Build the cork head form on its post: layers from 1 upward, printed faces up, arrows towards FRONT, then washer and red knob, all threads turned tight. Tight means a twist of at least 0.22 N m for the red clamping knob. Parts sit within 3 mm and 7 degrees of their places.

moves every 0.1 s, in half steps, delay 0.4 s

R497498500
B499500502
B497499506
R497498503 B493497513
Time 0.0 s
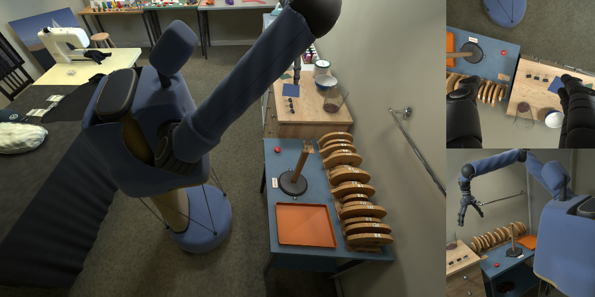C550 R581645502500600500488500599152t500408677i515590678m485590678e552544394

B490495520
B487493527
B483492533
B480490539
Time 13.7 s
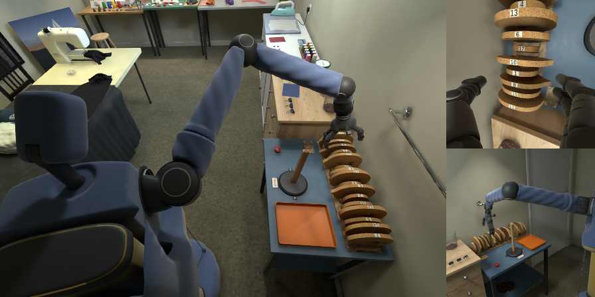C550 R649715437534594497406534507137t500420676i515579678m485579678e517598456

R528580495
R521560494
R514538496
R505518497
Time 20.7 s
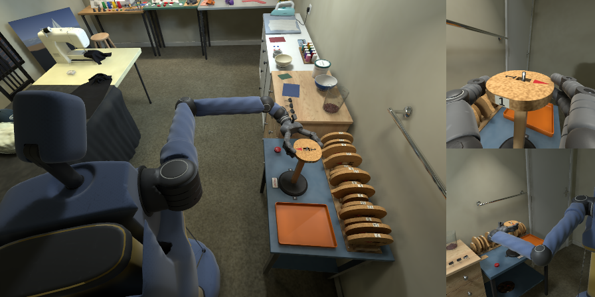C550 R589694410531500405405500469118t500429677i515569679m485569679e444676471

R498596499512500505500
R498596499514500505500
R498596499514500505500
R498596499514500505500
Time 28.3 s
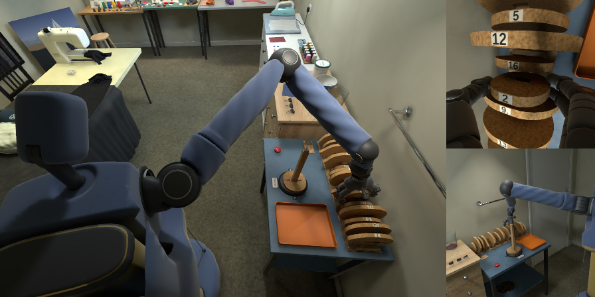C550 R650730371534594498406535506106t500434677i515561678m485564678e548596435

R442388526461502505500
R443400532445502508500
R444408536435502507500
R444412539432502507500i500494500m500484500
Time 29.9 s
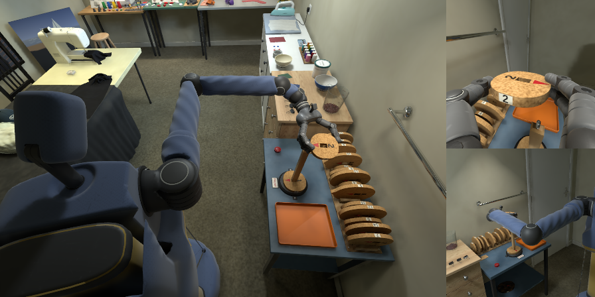C550 R596672403527516405404505473103t500435677i515557678m485565678e451653476

hold
hold
R499524502501496498500
R499548502501494498500
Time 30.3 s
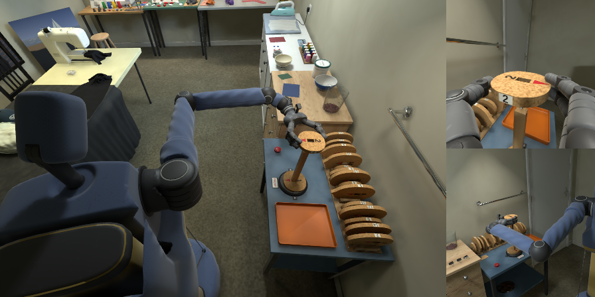C550 R589675410528500404404500472103t500435677i515557678m485565678e444668473

R497554500
R498546499500498500500
R500532497
R498518496
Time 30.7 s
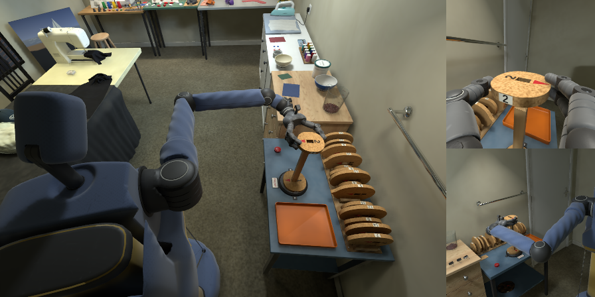C550 R589680410530500405405500470103t500435677i515557678m485565678e442670472

R497510497
R497510497
R498510499
R500512497
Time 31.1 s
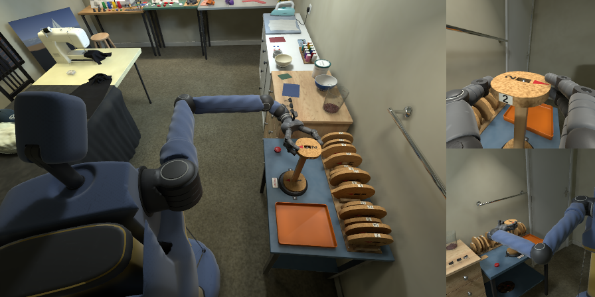C550 R590688410531500405405500469103t500435677i515557678m485565678e443672472

R500524497
R498542499
R498566499502500501500
R498584499
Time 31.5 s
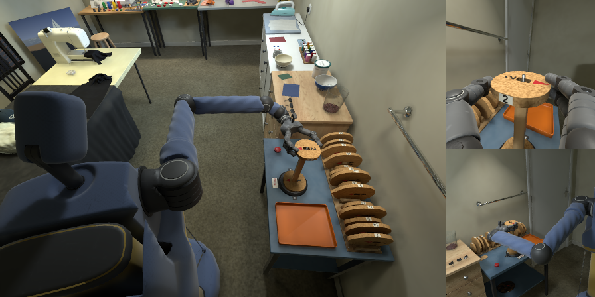C550 R590691410531500405405500469103t500435677i515557678m485565678e443672472

R498592499506500502500
R500594497509500502500
R500592497513500503500
R498590499513500503500
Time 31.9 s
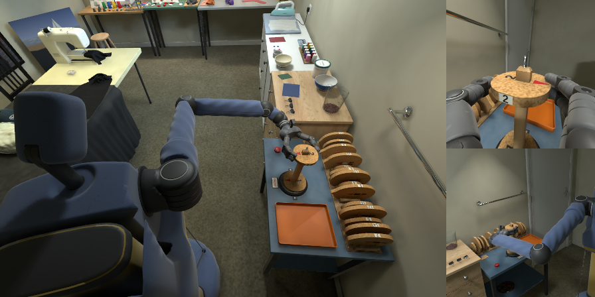C550 R590704410531500405405500469103t500435677i515557678m485565678e445674472

R498590499514500505500
R498590499514500505500
R498588499513500503500
R498584499513498503500
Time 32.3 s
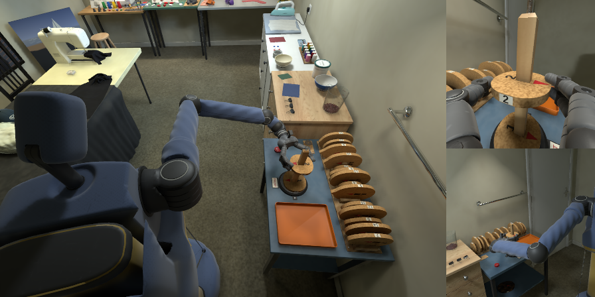C550 R590724410530507405405500470103t500435677i515557678m485565678e451672473

R500568497510500504500
R498548499509500502500
R498524499
hold
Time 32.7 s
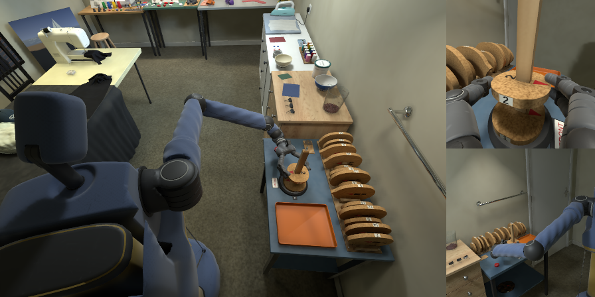C550 R589744410530515406405500469103t500435677i515557678m485565678e457672473

hold
hold
R500496500t500507500i500498500m500491500
R499496502t500499500i500500501m500499500
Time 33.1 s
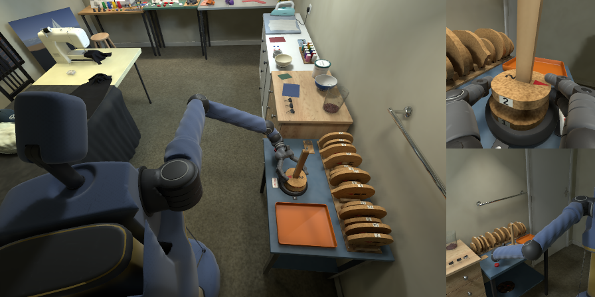C550 R589751410530518406405500470103t500436677i515557678m485565678e460672473

R497496503t500498500i500502500m500501500
R498496506t500497500i500503500m500502500
R498496506t500497500i500505499m500503500
R497494503t500493500i500512500m500507500
R496494505t500495500i500511500m500507500
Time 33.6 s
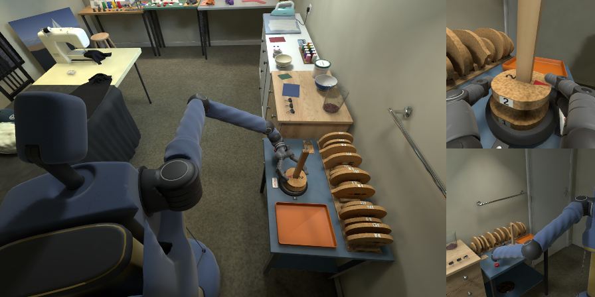C550 R589751410530519406405500470105t500434677i515557678m485567678e460672473

R496492507m500504500
R494480516503500500500m500498500
R490462526506500500500m500496500
R496440541514500499500i500501500
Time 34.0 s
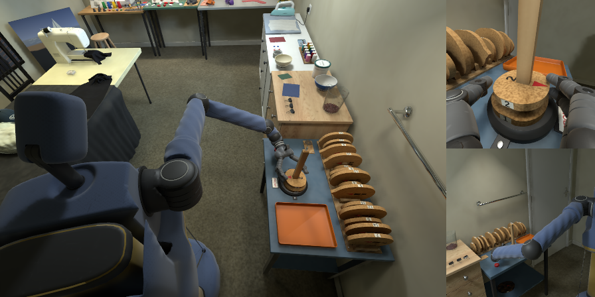C550 R589750412530519407405500469117t500429677i515565678m485572678e459671473

R506424553523498499500
R535418560537496495500
R565418562549496493500
R589424562558496492500
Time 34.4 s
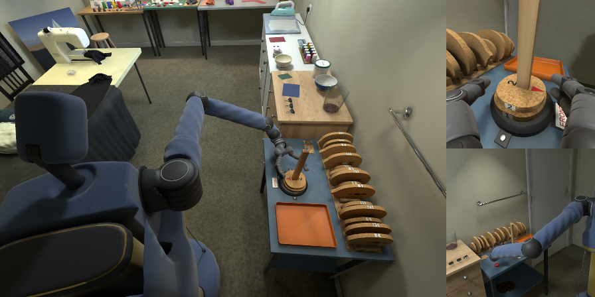C550 R588746416530522407405501469120t500428677i515570678m485572678e457663475

R598432562560496492500
R599440566560498492500
R598450573560500492500e611366464
R600462577558504495500
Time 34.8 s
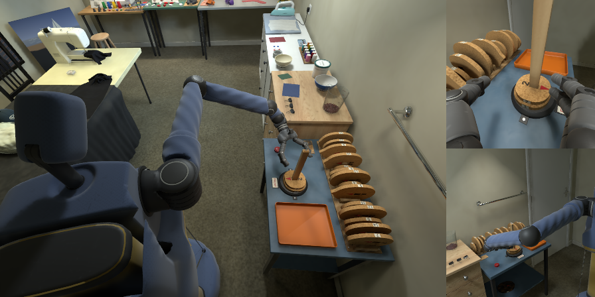C550 R597730430533546418406514469120t500428677i515570678m485571678e464635476

R602474581557504499500
R602486581555504501500
R600490583557504499500
R593496579554504499500
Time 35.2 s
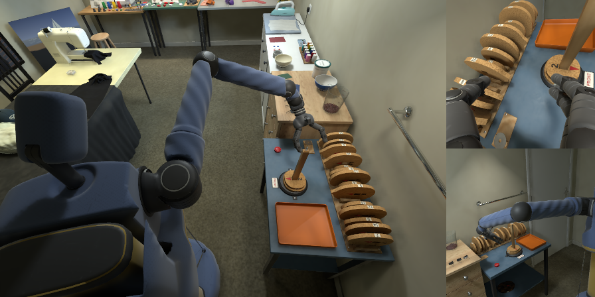C550 R618720446536574443407530479120t500428677i515570678m485571678e485607469

R583498570551504500500
R563500553541502499500
R542502534531500498500
R520500517
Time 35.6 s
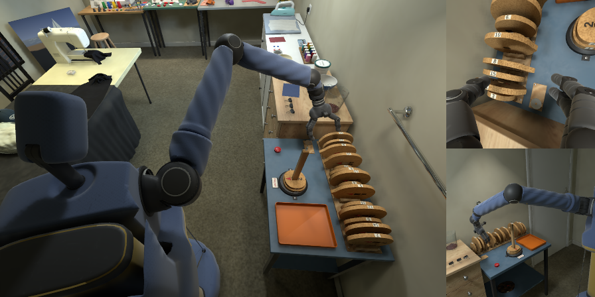C550 R639718465534590474406534495120t500428677i515570678m485571678e511592457

R506498505507500498500
hold
hold
hold
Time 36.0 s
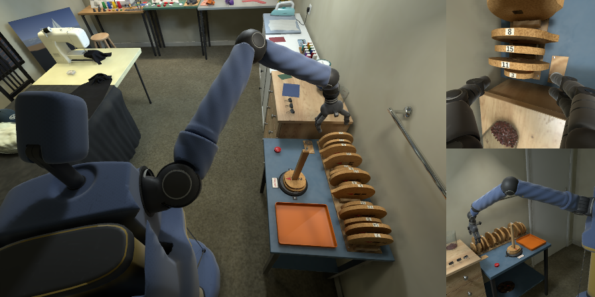C550 R652718475533594496406533506120t500428677i515570678m485571678e524588449

hold
R497496497
R496496499
hold
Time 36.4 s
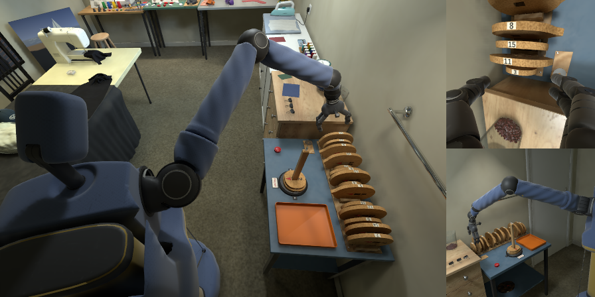C550 R652718476534594498406534507120t500428677i515570678m485571678e524588449

R497496497
hold
hold
R508522497t500502500i500498500m500497500
R520550496t500507501i500495501m500494501
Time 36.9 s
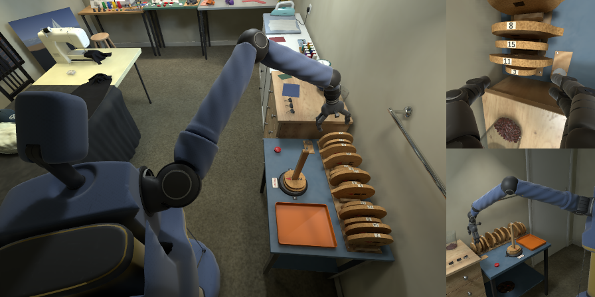C550 R652718476534594498406534507120t500428677i515570678m485571678e523588449

R529576494t500502501i500498501m500497501
R532584496t500499500i500501500m500500501
R531586495t500498499i500502499m500502500
R527578494t500499499i500501499
R521560494
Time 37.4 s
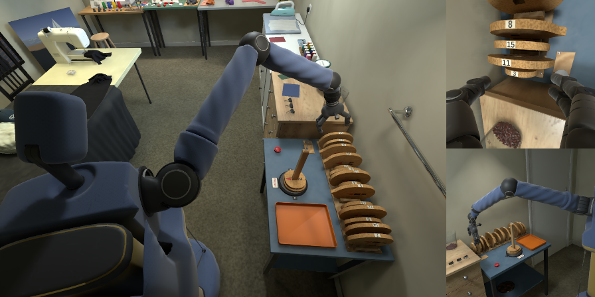C550 R654726476534594497406534507114t500431677i515568678m485568678e529595449

R514538496
R507518495
hold
hold
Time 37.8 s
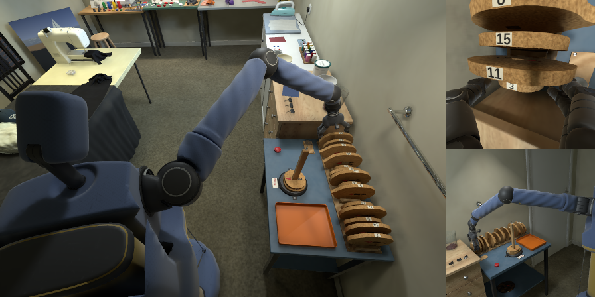C550 R661744475534594497406534507116t500430677i515569678m485569678e537609449

hold
hold
Rt500505500i500495500m500497500
Rt500513500i500488500m500489500
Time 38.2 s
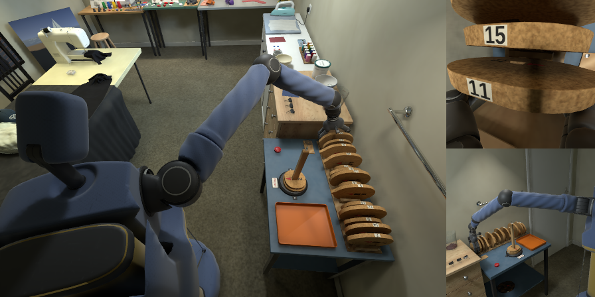C550 R663748475534594498406534507117t500430676i515569678m485569678e538611448

Ri500487500m500489500
Rt500505500i500488500m500489500
Rt500500501i500499501m500497501
Rt500507501i500497501m500493501
Rt500514501i500495501m500491501
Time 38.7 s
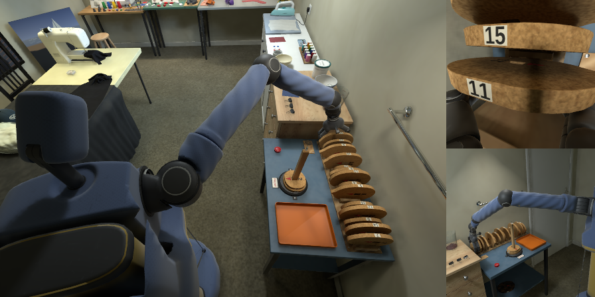C550 R663748475534594498406534507104t500436676i515561678m485565678e538611448

R497494497i500494500
R496490499t500516500i500490500m500487500
R493474499m500486500
R487452499m500483500
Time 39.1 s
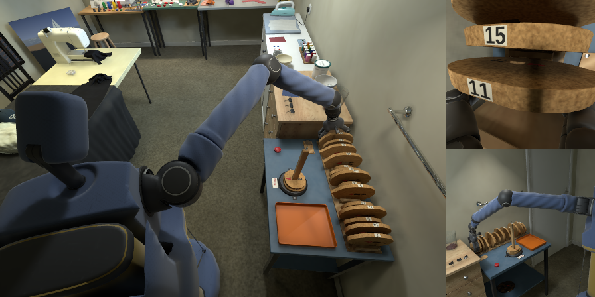C550 R663748475534594498406534507103t500435677i515559679m485564679e538611448

R473422500t500515500i500496500m500481500
R460400500e466434499
R449384503
R445376502
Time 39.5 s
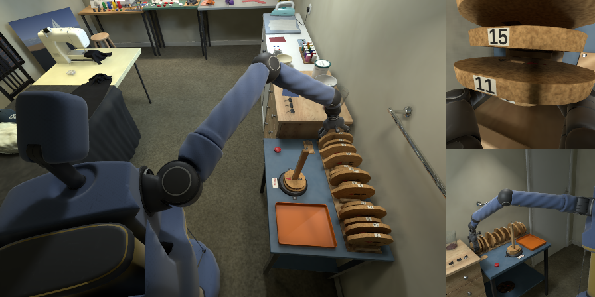C550 R662743475534594498406534507099t500438677i515553679m485565678e536607449

R442374497493500499500
R437376487486500498500
R429384475469500496500
R425392458454500494500
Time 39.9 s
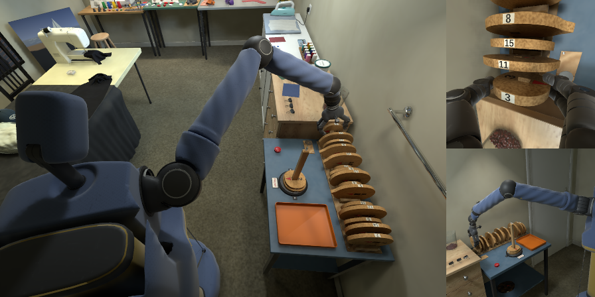C550 R652721476534594499406534506098t500438677i515553679m485565678e524589449

R420404449443498492500
R420408440438496491500
R416412435436496491500
R417416430434496493500
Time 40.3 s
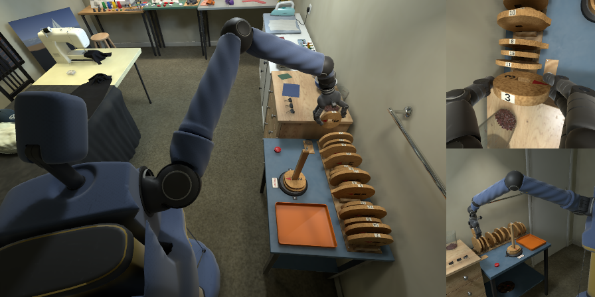C550 R638697470537591481407538499098t500438677i515553679m485565678e502579454

R417428425433496497500
R420442419433498500500
R419460410432502504500e419644538
R421476405434506506500e429634526
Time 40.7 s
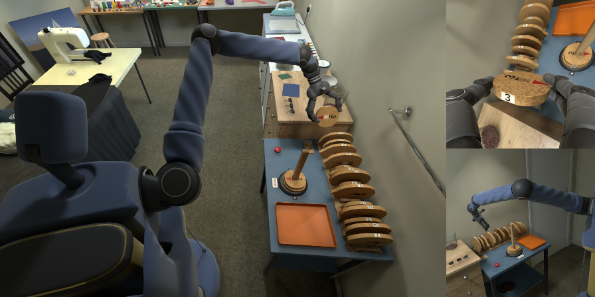C550 R622679456544573448411539478098t500438677i515553679m485565678e473591466

R427494401438512507500e445638521
R433508401442514508500e461648511
R441520403445516508500e473652506
R446526407449518506500e485658502
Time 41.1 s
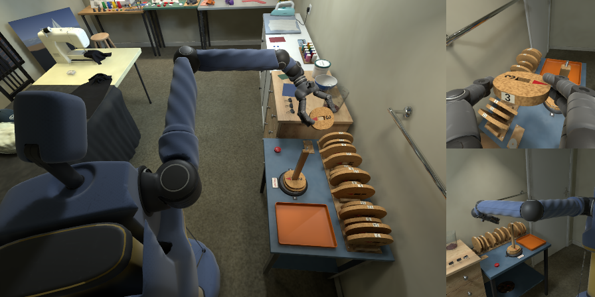C550 R606670438544544421410524463098t500438677i515553679m485565678e452616474

R455526424459516504500e494642498
R468520443472512502500e499614492
R481510464483508501500e505568494
Re508532497
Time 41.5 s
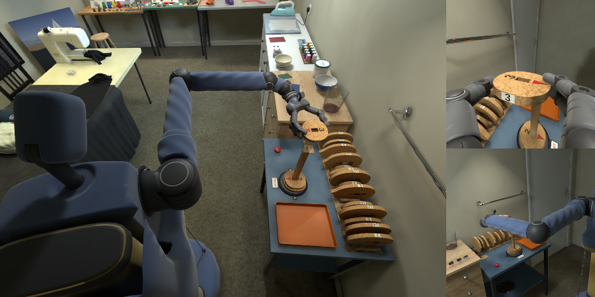C550 R593672418534513407406505467098t500438677i515553679m485565678e443645475

R497498495
hold
hold
R501514498
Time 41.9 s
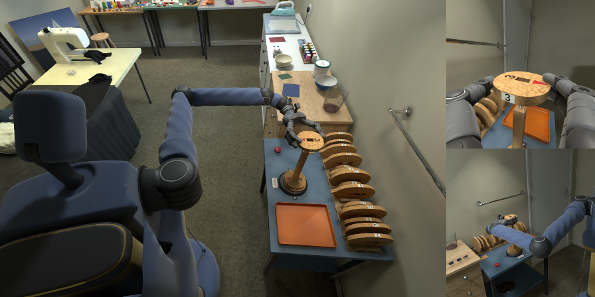C550 R589675410528500404404500472098t500438677i515553679m485565678e442661474

R501538498502496501500
R500552500
R498550499
R498536499
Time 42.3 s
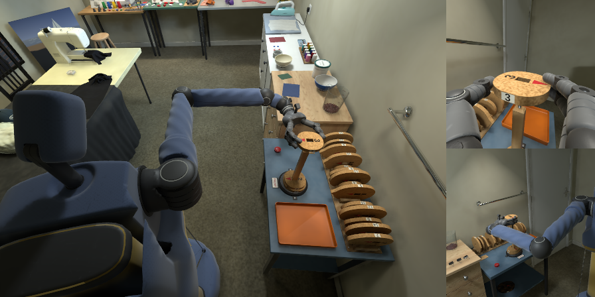C550 R589676410528500404404500472098t500438677i515553679m485565678e442661474

R498522496
R498512496
R498510496503498500500
R498510499
